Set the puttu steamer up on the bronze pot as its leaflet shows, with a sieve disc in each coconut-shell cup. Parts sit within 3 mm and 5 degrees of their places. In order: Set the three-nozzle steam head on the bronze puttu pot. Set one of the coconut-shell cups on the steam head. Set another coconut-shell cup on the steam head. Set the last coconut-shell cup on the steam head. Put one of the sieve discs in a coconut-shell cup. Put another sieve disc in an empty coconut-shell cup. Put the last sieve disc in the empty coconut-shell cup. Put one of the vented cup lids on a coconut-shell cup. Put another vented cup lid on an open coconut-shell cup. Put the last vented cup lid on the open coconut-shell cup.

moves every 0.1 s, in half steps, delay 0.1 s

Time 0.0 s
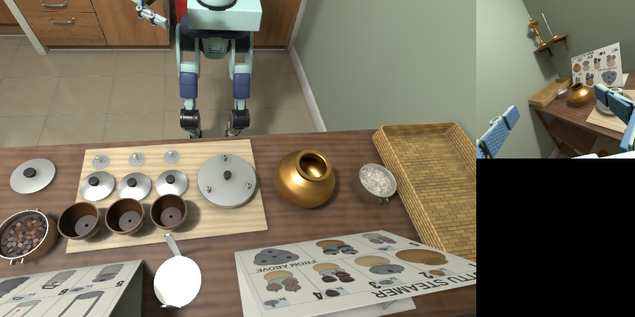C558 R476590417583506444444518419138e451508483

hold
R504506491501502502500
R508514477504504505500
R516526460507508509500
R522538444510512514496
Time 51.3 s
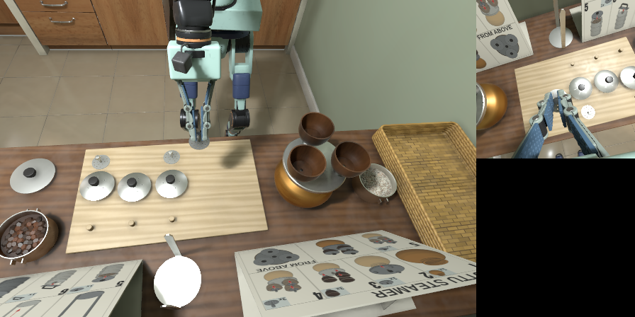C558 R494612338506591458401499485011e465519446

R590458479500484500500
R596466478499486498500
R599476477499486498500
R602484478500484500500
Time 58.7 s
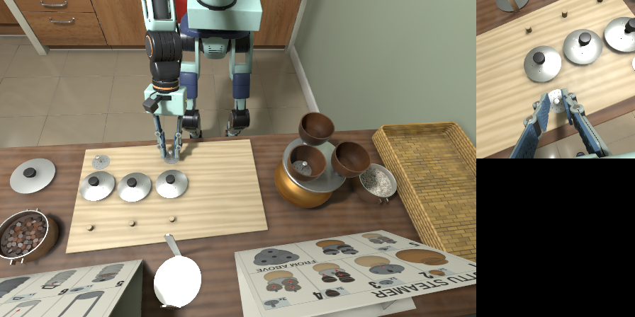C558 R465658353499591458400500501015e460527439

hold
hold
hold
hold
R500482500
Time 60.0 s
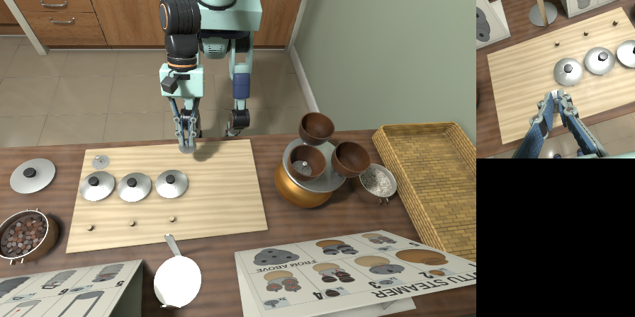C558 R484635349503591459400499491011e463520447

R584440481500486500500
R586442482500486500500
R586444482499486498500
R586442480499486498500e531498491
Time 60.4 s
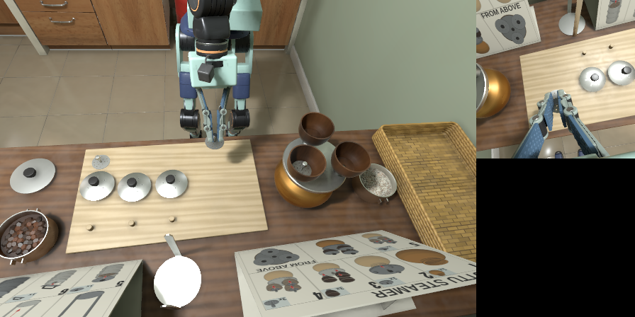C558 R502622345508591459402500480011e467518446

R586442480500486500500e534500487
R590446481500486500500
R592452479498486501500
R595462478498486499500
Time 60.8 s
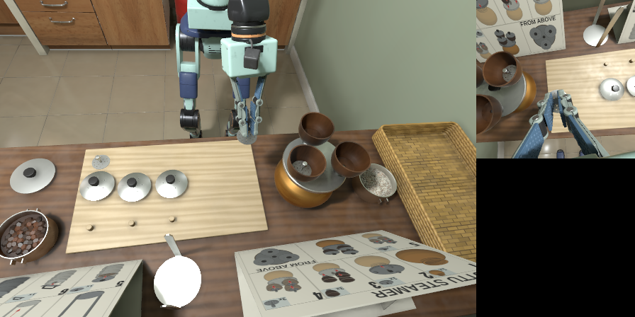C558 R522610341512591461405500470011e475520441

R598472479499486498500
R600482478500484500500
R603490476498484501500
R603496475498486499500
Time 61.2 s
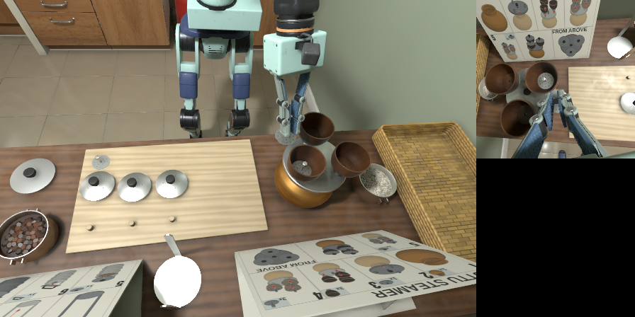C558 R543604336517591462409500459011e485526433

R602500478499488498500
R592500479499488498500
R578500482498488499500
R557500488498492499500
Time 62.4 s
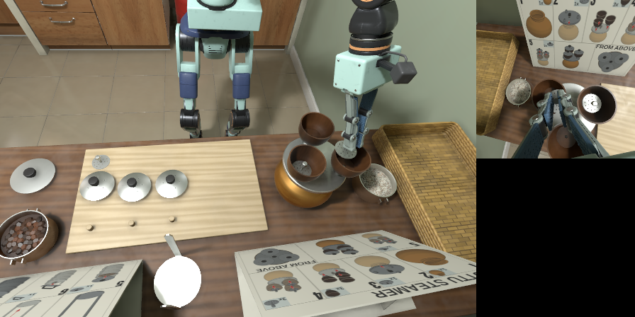C558 R573606330522591464415500447011e503540423

R528534494
R518534497
R506534498
R500532500
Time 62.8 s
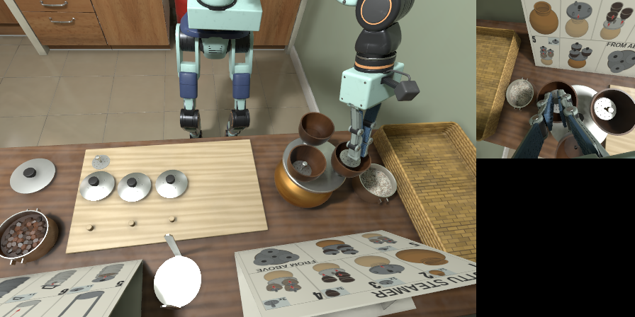C558 R578613329522591464415499447011e506544421

R500528500
R500522500
R500518500
hold
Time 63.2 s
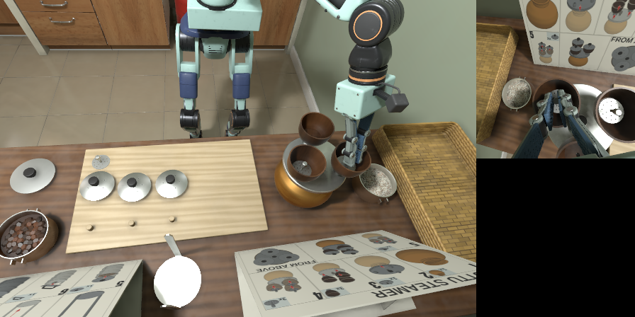C558 R578619329522591464415500447011e505545420

hold
R500500500
hold
R500500500500500500510
R500500500500500500509
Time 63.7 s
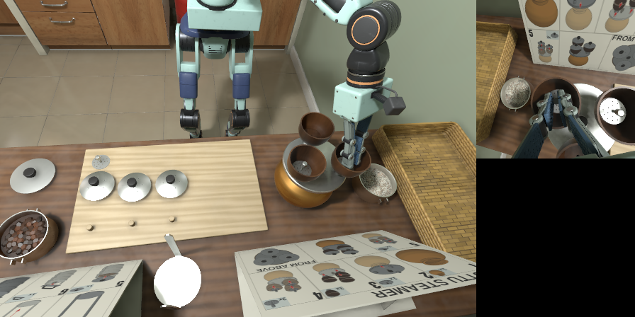C558 R578620329522591464415500447011e505545420

hold
hold
hold
hold
R500482500
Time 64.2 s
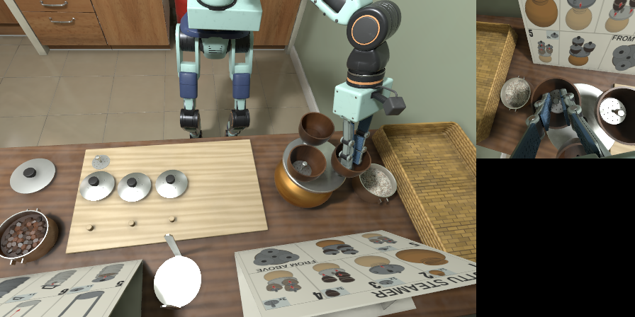C558 R578620329522591464415500447020e505545420

R496464501
R485454504500502500500
R466456505500506500500
R434470508500510500500
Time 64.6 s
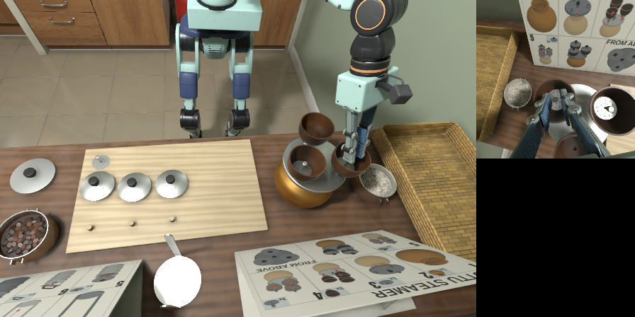C558 R574611329521591464414499449020e503541422

R408490511500514500500e442450529
R396500512502516499500
R394500515502516499500
R394502515502514499500
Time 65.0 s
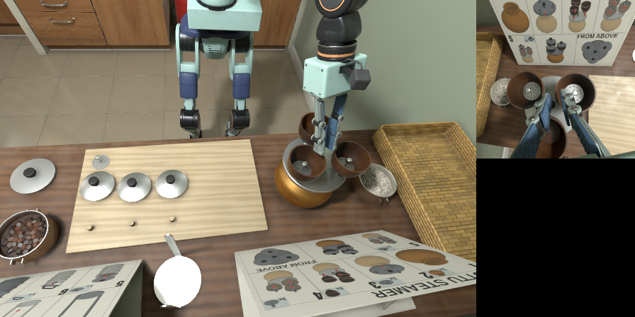C558 R553610332517591461409500459020e489530429

R394502515500514500503
R396506514500516500500
R396510514502516501500
R396514514502516501500
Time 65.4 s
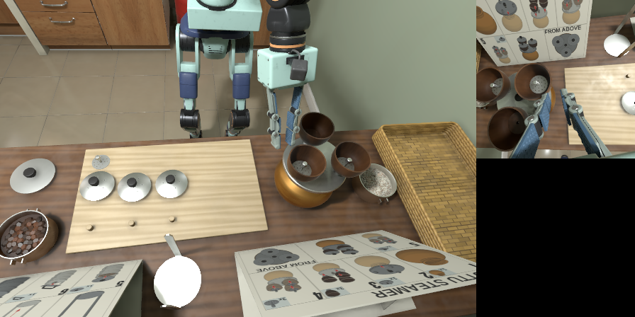C558 R529611335513591460405500470023e478524436

R397518512500516500500
R396524514500516500500
R396528514502514501503
R398530514502514501503
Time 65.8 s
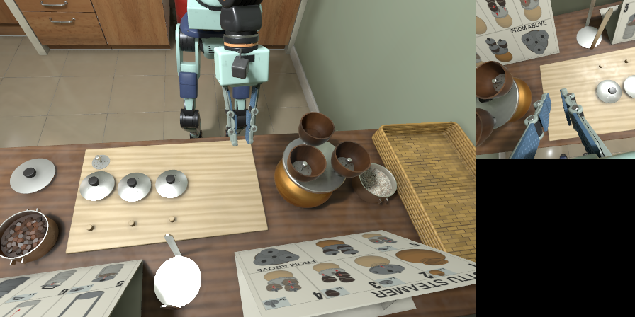C558 R507616338508591459402500481023e469521442

R400532513500516500503
R398532514500516500500
R398532514500516500500e473498516
R398532514501516502500
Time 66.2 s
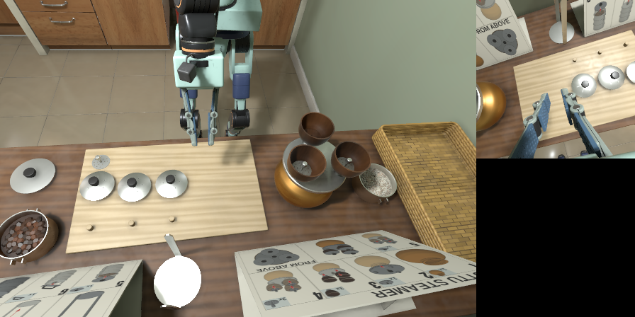C558 R485623341504591458400501493026e462520446

R400530513501516502500
R398532514500514500500
R400532513500514500500
R399532516500516500500
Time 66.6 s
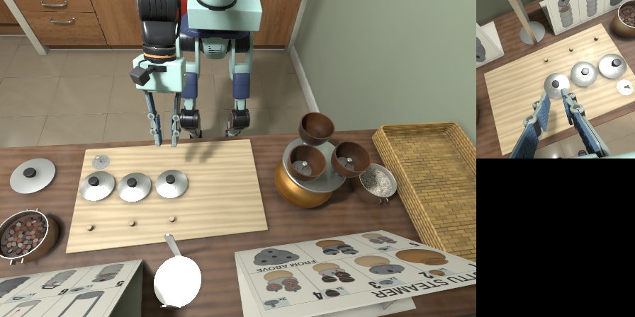C558 R462630344499591458400500504026e454522449

R402530513500516500500
R398532514501516502500
R400532513501516502503
R400530515500516500500
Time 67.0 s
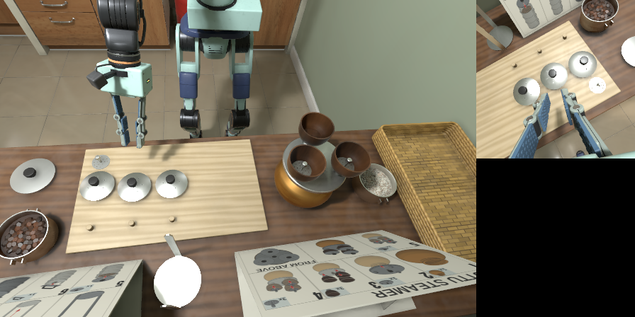C558 R441637347493591459401500516029e447526450

R402530515500516500500
R410528513500514500500
R426524510500512500500
R448516508500508500500
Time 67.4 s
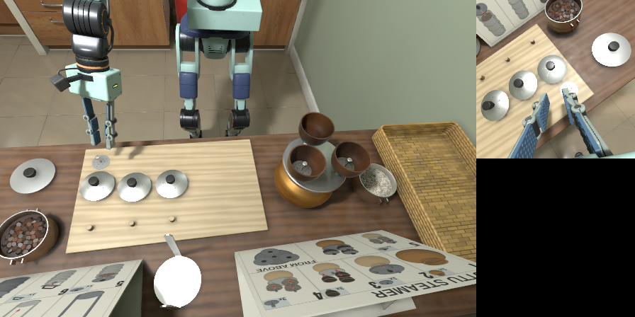C558 R421643349490591460403501526029e439532451

R466510505499504502500
R484506502
R494500502500502500500
R500498500
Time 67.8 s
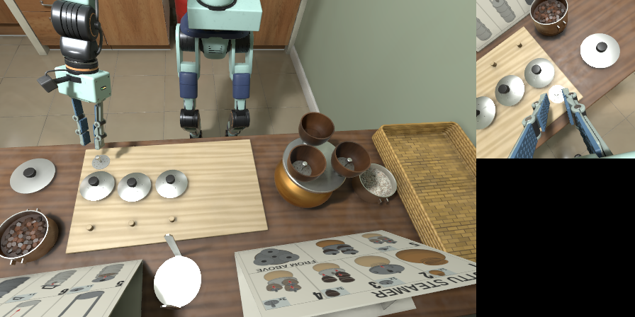C558 R417645350489591459404501528029e437533451

hold
hold
hold
R498518492501500502500e506508484
R498536484e505520472
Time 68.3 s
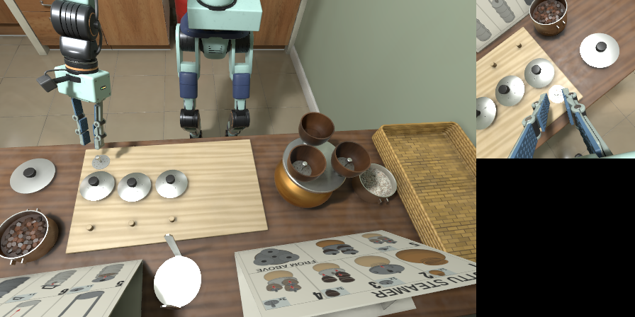C558 R417646350488591460404500529029e438534450

R499546480e500528471
R496544485
R497540488
R498532492
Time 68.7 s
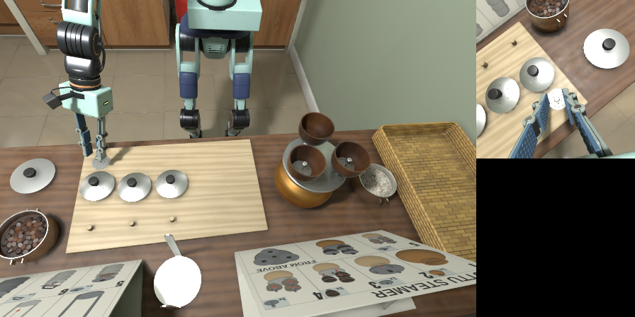C558 R416655346488591460404500528029e437540444

R499518498
hold
hold
R500500500500500500471
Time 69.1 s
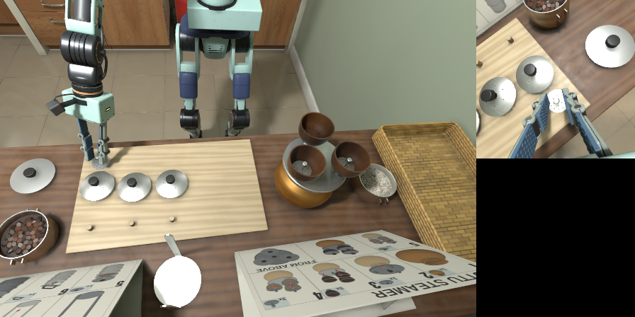C558 R416658346488591460404500528029e437542443

hold
hold
hold
hold
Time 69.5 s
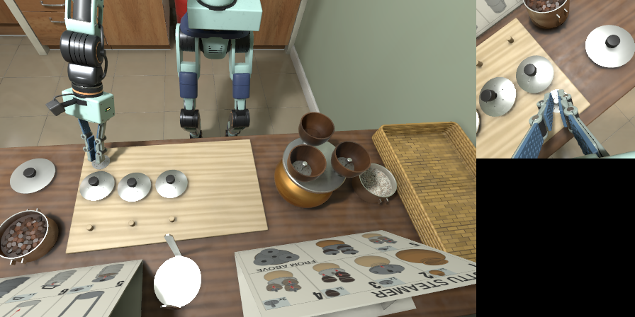C558 R416658346488591460404500529011e437542443

hold
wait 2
R500482500
R502460499
R517442502500496500500
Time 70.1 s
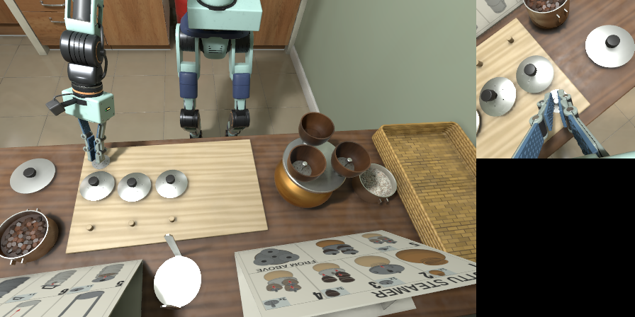C558 R416655346488591460404500529011e437540445

R535436501500494500500
R563440501500490500500
R588448503500484500500
R599452504500482500500
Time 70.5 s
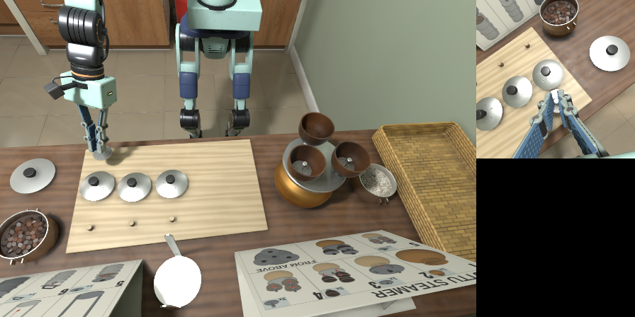C558 R426642346490591459403500523011e442530449

R598452502502482499500
R598452502502482499500
R598452502500484500500
R599452504500484500500
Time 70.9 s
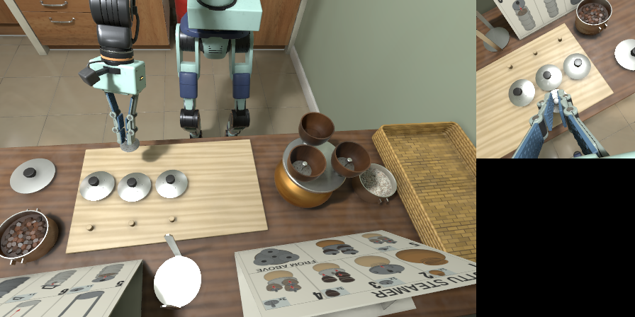C558 R448632347495591458400499509011e450522452

R598450502501482498500e534474511
R596452502501482498500e532478510
R596452502502482499500
R598452502500482500500
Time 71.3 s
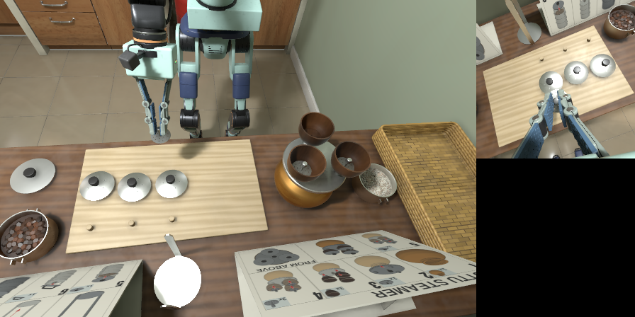C558 R469621348501591458400499497011e458516455

R598452502499482498500
R597456504499484498500
R598456502500484500500
R601462503500482500500
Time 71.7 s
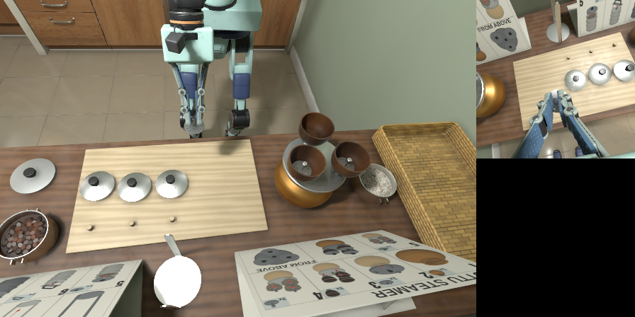C558 R490611349506591458401499484011e464513456

R604470502500482500500
R604480502500482500500
R607486504501482498500
R609494503499482498500
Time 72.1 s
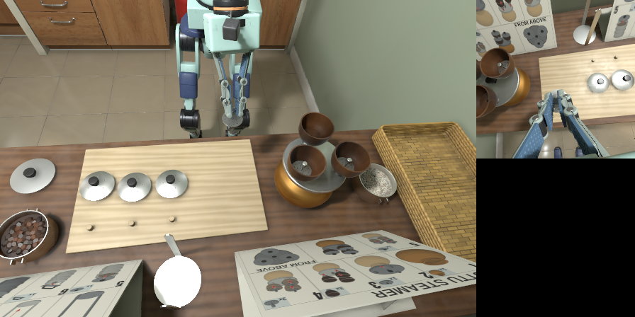C558 R513605349512591460404499470011e470513452

R609498503499482498500
R609500503500484500500
R604500502500484500500
R596502502499486498500
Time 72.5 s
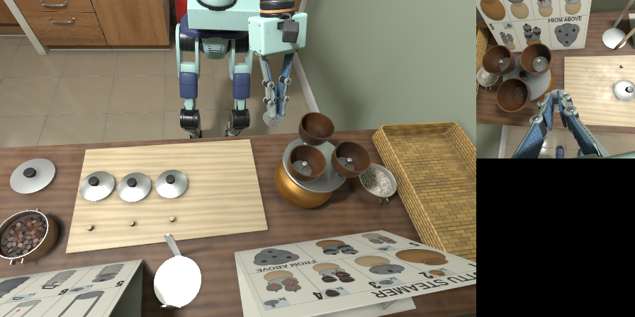C558 R537604350516591462409499459011e478516445

R584500502499486498500
R559500502498490501500
R538500502498494499500
R519500501499496498500
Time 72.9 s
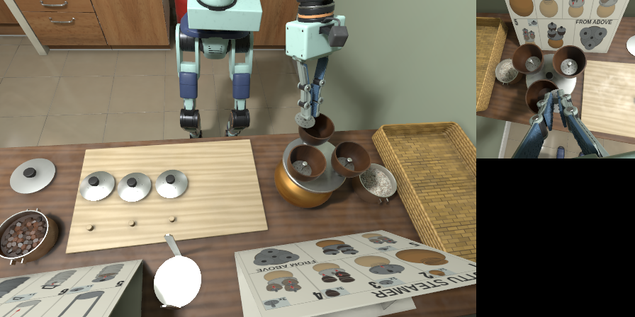C558 R553605351520591463413499451011e483519441

hold
hold
hold
R511510501
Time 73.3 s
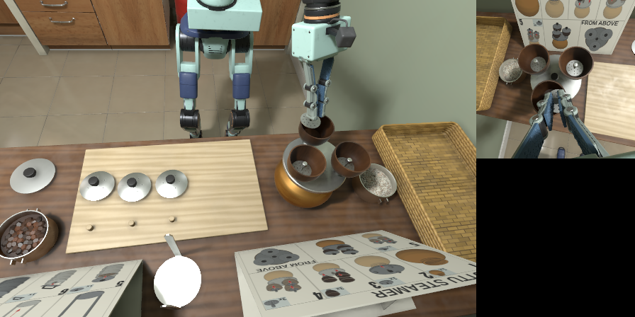C558 R554605351521591463414500450011e483519440

R521522500500502500500
R527532501
R525534501
R515534500
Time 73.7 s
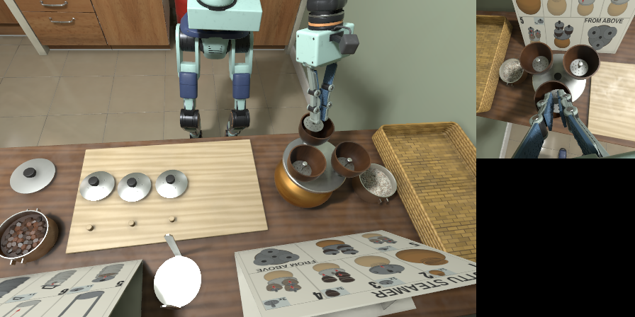C558 R559610351521591463413500450011e487522437

R504532499
R501530502
R501528502
R500524500
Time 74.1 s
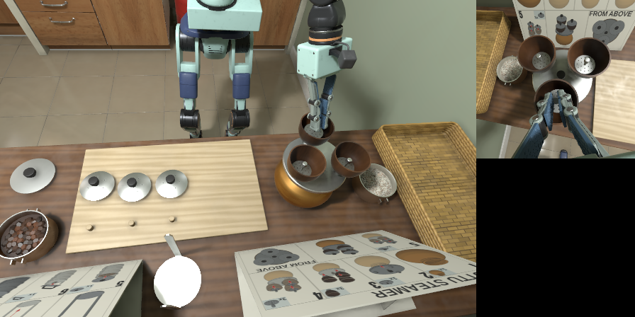C558 R560617351521591463413500450011e487523435

R500516500
R500508500
hold
hold
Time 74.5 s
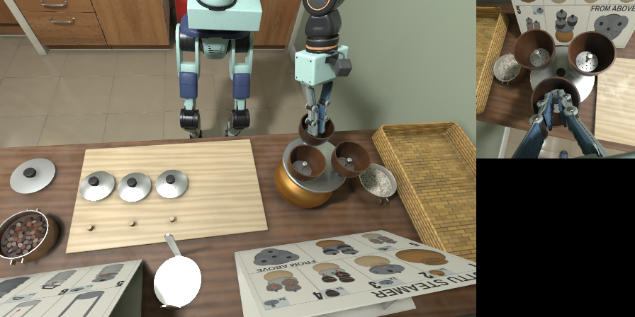C558 R560620351521591463413500450011e488524435

hold
R500500500500500500510
R500500500500500500509
hold
hold
